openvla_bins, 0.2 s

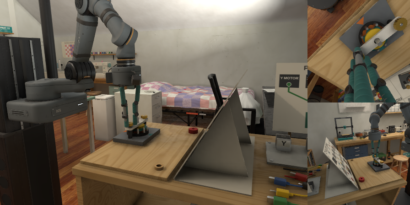R -88 69 846, 3 98 21, 38 -20 90, 25. Base. Camera 330, -2 -98 -20

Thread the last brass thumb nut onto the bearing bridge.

128 128 128 128 134 129 41 128 128 128
